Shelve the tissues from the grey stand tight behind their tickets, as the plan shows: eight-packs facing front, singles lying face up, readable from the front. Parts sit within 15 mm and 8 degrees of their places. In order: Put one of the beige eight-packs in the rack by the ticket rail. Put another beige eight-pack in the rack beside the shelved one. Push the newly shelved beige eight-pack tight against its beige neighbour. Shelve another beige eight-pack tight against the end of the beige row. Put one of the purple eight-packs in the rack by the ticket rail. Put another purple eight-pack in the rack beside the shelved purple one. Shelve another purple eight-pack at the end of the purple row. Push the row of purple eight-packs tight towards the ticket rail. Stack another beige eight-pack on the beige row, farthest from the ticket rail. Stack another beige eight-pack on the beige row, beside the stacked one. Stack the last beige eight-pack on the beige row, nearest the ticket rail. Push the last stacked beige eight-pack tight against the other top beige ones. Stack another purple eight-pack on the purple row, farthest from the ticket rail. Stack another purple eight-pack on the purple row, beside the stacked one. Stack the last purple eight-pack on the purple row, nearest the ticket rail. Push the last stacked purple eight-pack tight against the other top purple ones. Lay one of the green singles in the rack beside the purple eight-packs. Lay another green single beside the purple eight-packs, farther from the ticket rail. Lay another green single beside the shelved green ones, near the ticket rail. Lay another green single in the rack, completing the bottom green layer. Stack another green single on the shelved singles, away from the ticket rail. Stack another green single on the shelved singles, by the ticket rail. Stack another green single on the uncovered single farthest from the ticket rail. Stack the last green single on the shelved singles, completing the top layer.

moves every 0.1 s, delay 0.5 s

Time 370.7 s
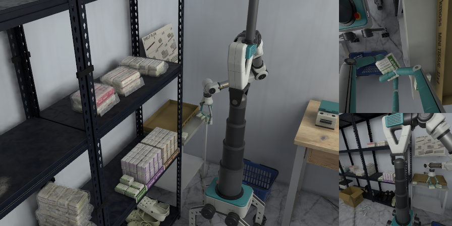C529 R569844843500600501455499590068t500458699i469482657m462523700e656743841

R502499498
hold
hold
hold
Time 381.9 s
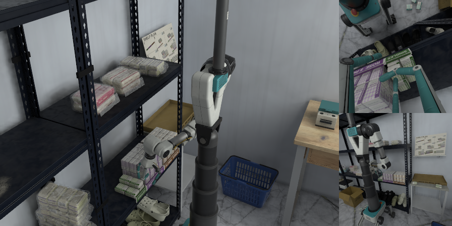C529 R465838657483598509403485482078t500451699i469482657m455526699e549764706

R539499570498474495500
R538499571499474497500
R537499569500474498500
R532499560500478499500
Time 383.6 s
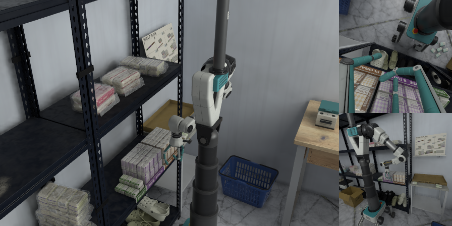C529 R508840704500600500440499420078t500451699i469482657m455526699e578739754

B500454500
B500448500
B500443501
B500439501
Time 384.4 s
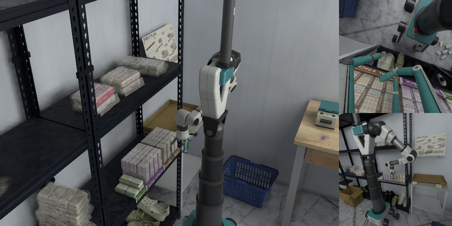C529 R519840726500600500439500420078t500451699i469482657m455526699e590739777

B500433500
B500435500
B500439500
B500443500
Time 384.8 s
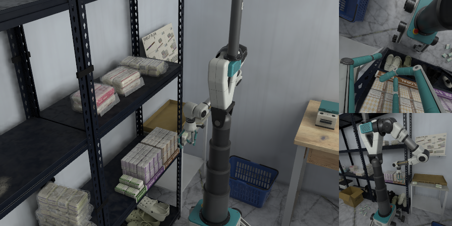C529 R532840750500600500440500420078t500451699i469482657m455526699e603739801

B500448500
B500453500
B500460500
B500468500
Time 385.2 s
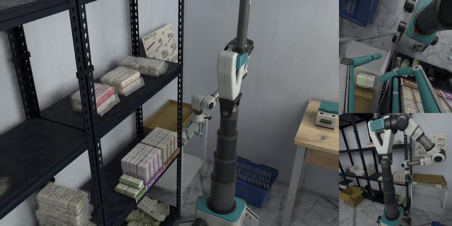C529 R546840776500600500440500420078t500451699i469482657m455526699e616739826

B499476501
B499484501
B500492500
hold
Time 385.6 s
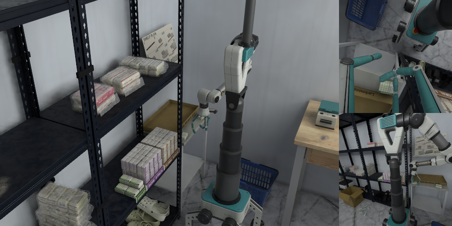C529 R557840796500600500440500420078t500451699i469482657m455526699e626739845

hold
hold
hold
hold
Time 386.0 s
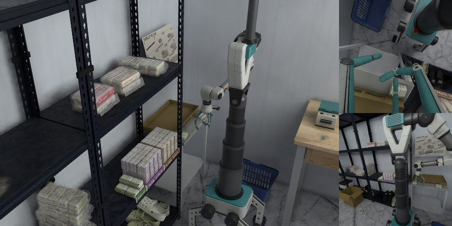C529 R562840805500600500440500420078t500451699i469482657m455526699e631740855

R501500519500496500500
R502501539500492500500
R502502562500486500500
R502502576500481500500
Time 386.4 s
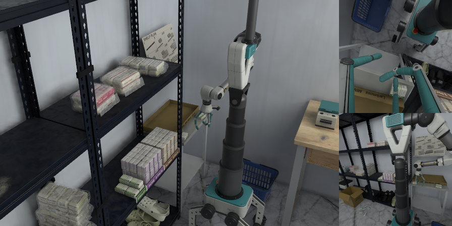C529 R562840805500600500440500420078t500451699i469482657m455526699e631740855

R502502585500476500500
R502502588500474501500
R502502589500474501500
R503502590500475501500
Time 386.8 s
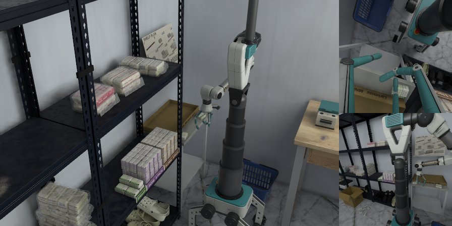C529 R562840809500600500442500418078t500451699i469482657m455526699e633737858

R503501589500480500500
R503502585500485500500
R502504569
R501507550
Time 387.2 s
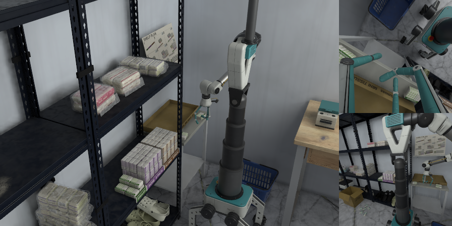C529 R563841831500600500459500409078t500451699i469482657m455526699e636725867

R501506528501498500500
hold
R500500504
hold
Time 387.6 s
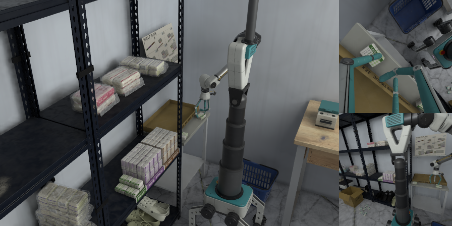C529 R564843862500600499485499401078t500451699i469482657m455526699e637715873

hold
hold
hold
hold
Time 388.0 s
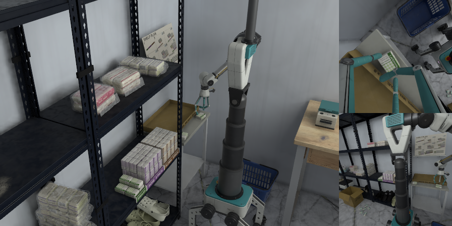C529 R565845875500600499489499401078t500451699i469482657m455526699e636714873

R501498498
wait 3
R500508499
R500518499
R500525499
R499526499
R500519499
hold
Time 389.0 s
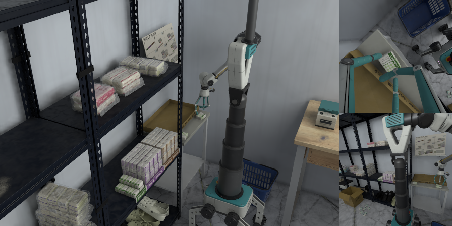C529 R565845875500600500489500401078t500451699i469482657m455526699e636714874

hold
hold
hold
hold
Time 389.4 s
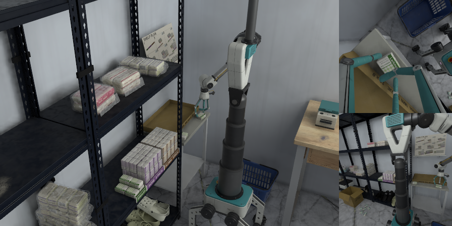C529 R564851875500600500489500401078t500451699i469482657m455526699e633718872

Rt500509500m510494500
hold
hold
Rt500506500m507494500
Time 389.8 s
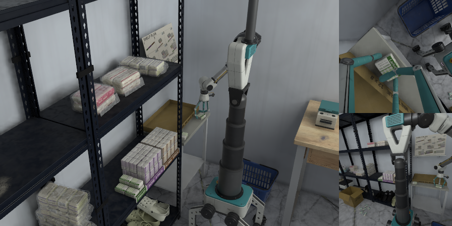C529 R564854875500600500489500401078t500451699i469482657m455526699e632720871

Rt500509500m510490499
Rt500512499m513487498
Rt500514499m514484498
Rt500516498m516480496
Rt500517497m517477495
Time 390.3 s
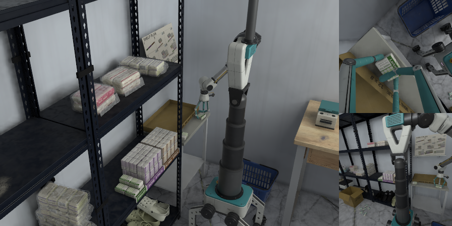C529 R564854875500600500489500401069t500457700i469482657m462524700e632720871

hold
hold
R500485499
R500473499
R500472499
R500481499
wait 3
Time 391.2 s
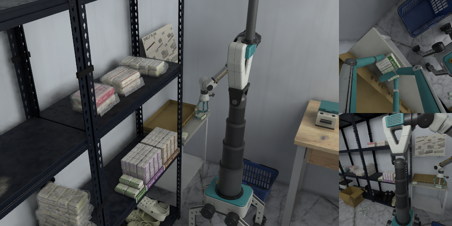C529 R564854875500600500489500401068t500459700i469482657m463524700e633719871

hold
R515493491500505501500
R530489482500511501500
R547483469500518500500
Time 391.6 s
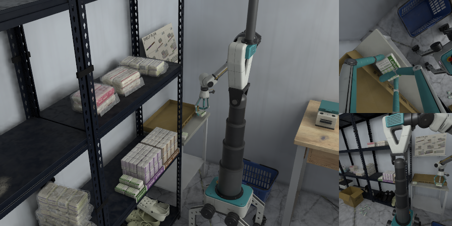C529 R564847875500600500489500401068t500459700i469482657m463524700e635715873

R555480458500524500500
R548480446500528500500
R535482437500531500500e525487498
R513486429499534500500
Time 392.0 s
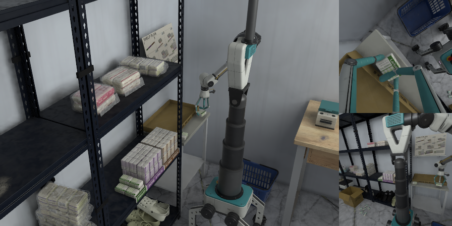C529 R565846875500600500488500401068t500459700i469482657m463524700e636715873

R494490424499537500500
R478495421499539500500
R468497422500540500500
R463498423500540500500
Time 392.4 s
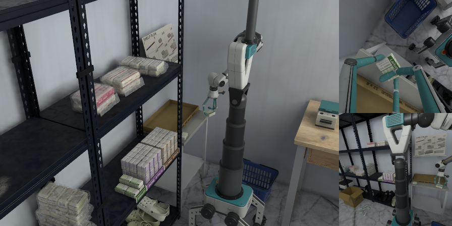C529 R581841862500600500463500407068t500459700i469482657m463524700e648708873

R461498423500540500500
R461498423500538500500
R462498425500536500500
R467498435500530500500e474548459
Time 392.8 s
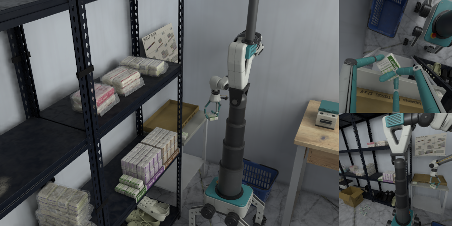C529 R579838839500600500430500429068t500459700i469482657m463524700e649713870

R473499448500523500500e478536466
R484499466500514500500
R492499481
hold
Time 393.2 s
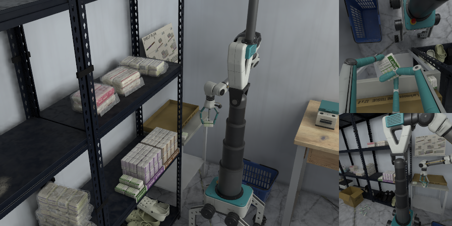C529 R567838815500600500407500463068t500459700i469482657m463524700e642732860

hold
hold
hold
B500503500
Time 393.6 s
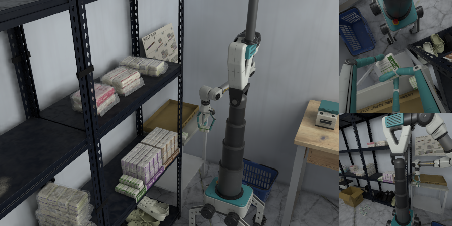C529 R559838800500600500401500486068t500459700i469482657m463524700e634745848

R500499499 B500509500
B500517500
B500526500
R498498496501501500500 B500536500
B500544500
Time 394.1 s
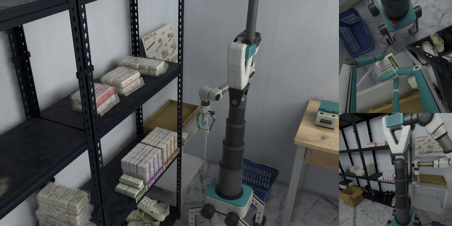C529 R558838799500600500401500488068t500459700i469482657m463524700e633747847

R499499496 B500550500
B500556500
B499561500
B499565500
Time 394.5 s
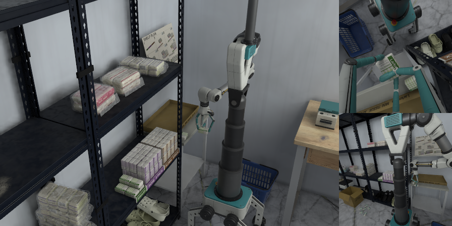C529 R556838794499600499401499488068t500459700i469482657m463524700e629747841

B500568500
B500570500
B500571500
B499571500
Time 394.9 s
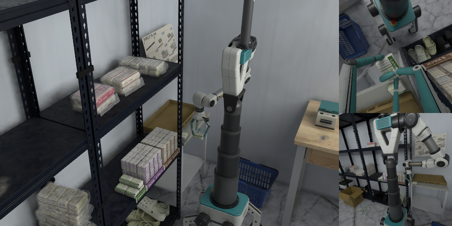C529 R545838774499600500401499489068t500459700i469482657m463524700e619748822

B499569500
B500566501
B500562500
B500557500
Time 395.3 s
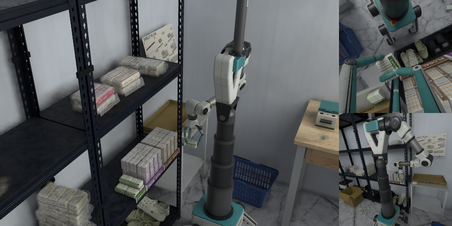C529 R532838749500600500401500489068t500459700i469482657m463524700e606747797

B500550500
B500543500
B500536500
B500528500
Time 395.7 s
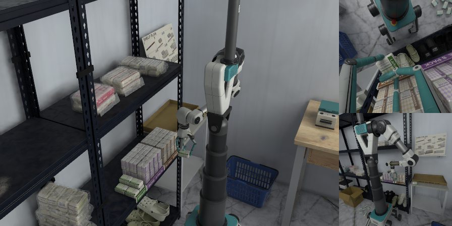C529 R520838726500600500401500489068t500459700i469482657m463524700e593747771

B500519500
B500510500
hold
hold
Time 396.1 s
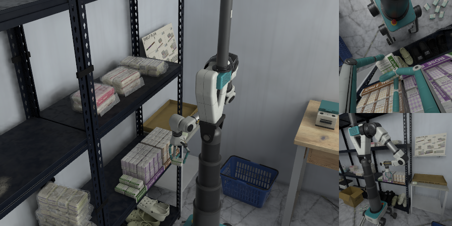C529 R509838705500600500401500489068t500459700i469482657m463524700e583746752

hold
hold
hold
hold
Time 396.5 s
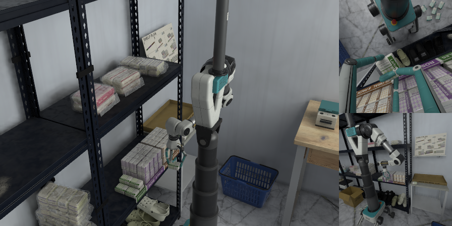C529 R503838695500600500401500489068t500459700i469482657m463524700e579746744

R491499482
R482499465500501500500
R472499445
R465499433501502500500
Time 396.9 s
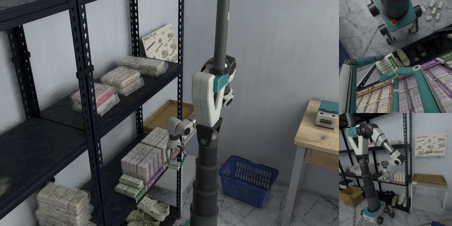C529 R504838696499600500401499489068t500459700i469482657m463524700e579746744

R461499425501502499500
R459498422501503500500e449527442
R456498423500503500500
R452498426500503500500
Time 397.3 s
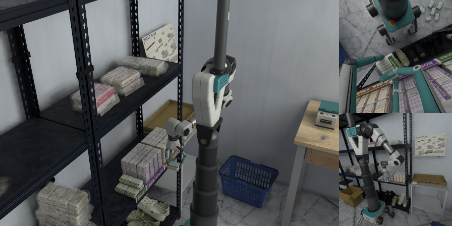C529 R502838692499600500401499489068t500459700i469482657m463524700e576749741

R443498435500503500500
R434498446500503500500
R424498465500503501500
R419498483500503501500e435484467
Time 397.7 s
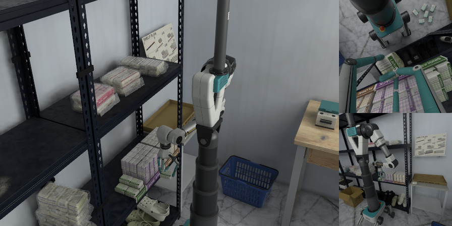C529 R492838674500600500400500491068t500459700i469482657m463524700e562759725

R417498504
R418498519500502501500
R421498529
R427499532
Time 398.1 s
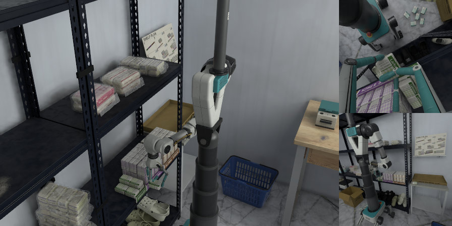C529 R473838650501600501400501495068t500459700i469482657m463524700e544763706

R443503529
R460508522
R478514514
R490518509
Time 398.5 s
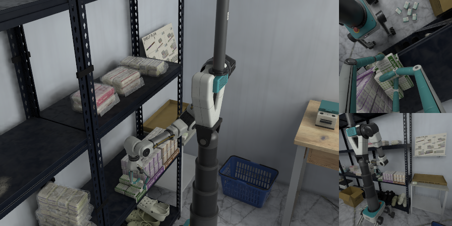C529 R448838649501600501400501497068t500459700i469482657m463524700e524757697

R496521505
R499521504
R500515502
hold
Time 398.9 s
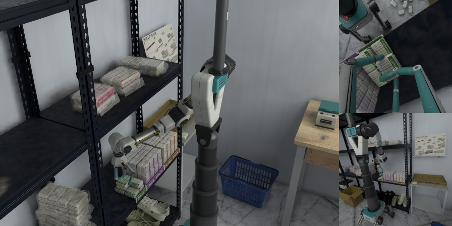C529 R429839657501600501400501498068t500459700i469482657m463524700e510749694

hold
hold
hold
hold
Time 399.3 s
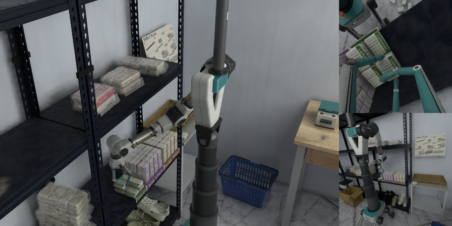C529 R425845661500600500400500498068t500459700i469482657m463524700e507748692

hold
R501500500
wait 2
R501500500t500484500m490506500
Rt500478499m485509499
Rt500477499m480513499
Rt500497499m495503499
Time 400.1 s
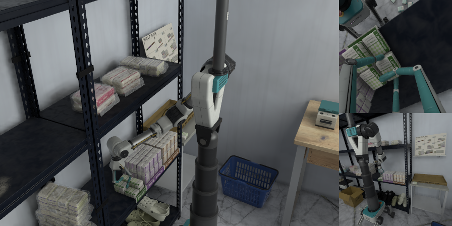C529 R425848661500600501400500498068t500459700i469482657m463524700e507748691

Rt500510500m505495500
Rt500513501m509493500
Rt500508501m506495500
Rt500504500
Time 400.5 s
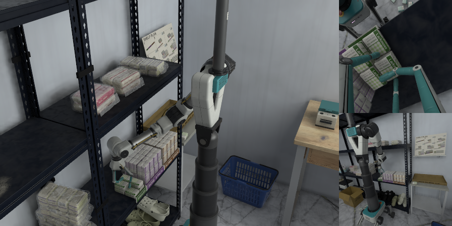C529 R425848662500600501400500498083t500445700i469482657m455528700e507748691

hold
hold
hold
R501484499
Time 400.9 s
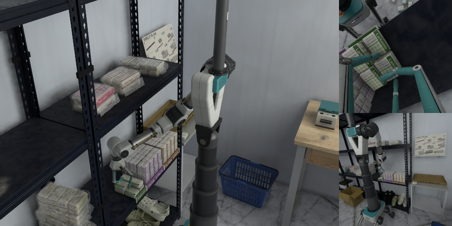C529 R425848662500600501400500498081t500448700i469482657m454527699e508748691

R502472498e502500515
R510469494500499500500
R520476490500497500500
R539487479500492499500
R555495471500487499500
R568500464500482499500
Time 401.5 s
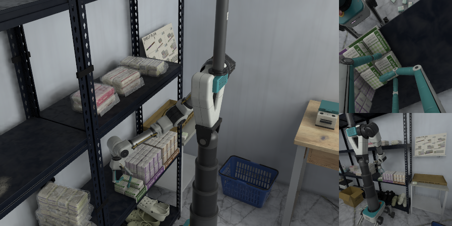C529 R425846661500600501400500498078t500451699i469482657m455526699e508748692

R575501461499479500500e543521514
R580502466499476500500
R582502476500475499500
R580502495500474499500
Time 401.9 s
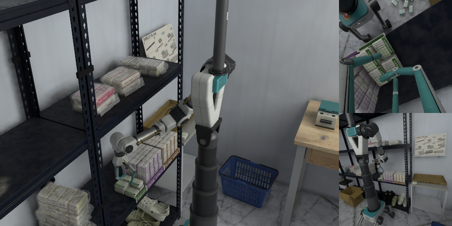C529 R430839659499600500400499495078t500451699i469482657m455526699e512750697

R575501516500473499500
R566501539499472499500
R557500557499470499500e538484573
R550500569500469499500
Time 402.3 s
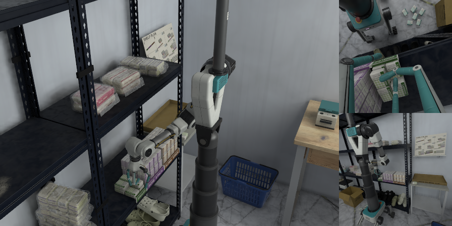C529 R455840647499600500404499471078t500451699i469482657m455526699e526757701

R546500575500468499500
R543499577500468499500
R542499576500469499500
R536498567500473499500
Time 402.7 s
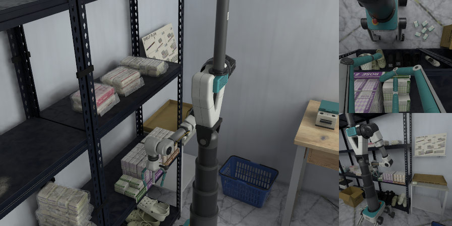C529 R478840652499600500417499445078t500451699i469482657m455526699e540760714

R529499554500478499500
R519499534500486500500
hold
hold
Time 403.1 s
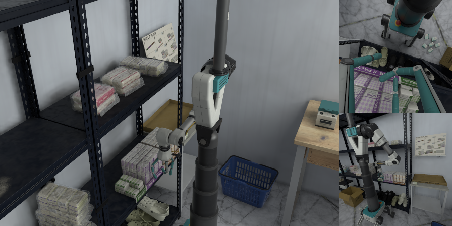C529 R492841675500600500440499420078t500451699i469482657m455526699e552751738

hold
hold
hold
B500496500
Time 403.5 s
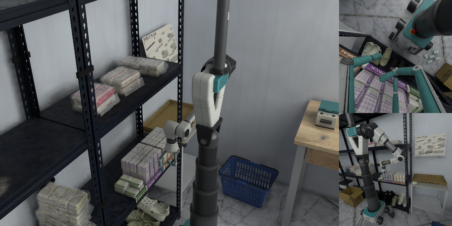C529 R501841692500600499460499408078t500451699i469482657m455526699e562740752

B500487500
R501499500 B500473500
B500460500
B501450501
B501444501
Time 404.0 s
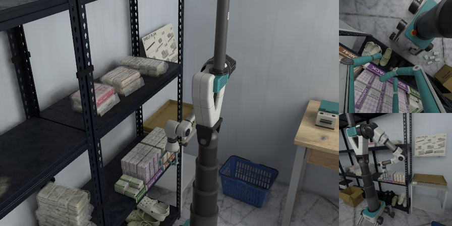C529 R502841693500600499461499408078t500451699i469482657m455526699e563739753

B500441500
B500443500
B501448500
B500456500
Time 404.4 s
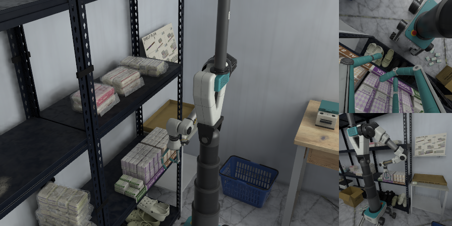C529 R505840700500600500461500408078t500451699i469482657m455526699e568739763

B500467500
B500480500
hold
hold
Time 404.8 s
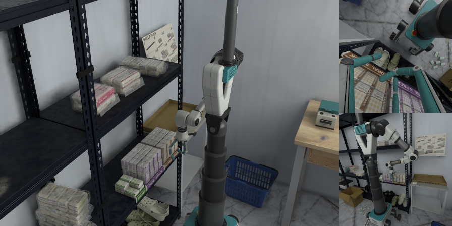C529 R518841724500600499461499408078t500451699i469482657m455526699e580739785

hold
hold
hold
hold
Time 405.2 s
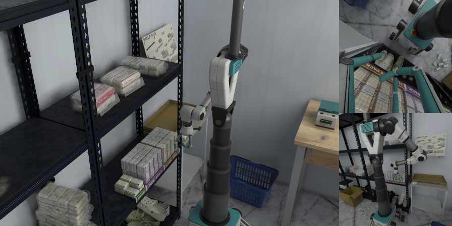C529 R525841737499600499461499408078t500451699i469482657m455526699e585740797

hold
hold
hold
hold
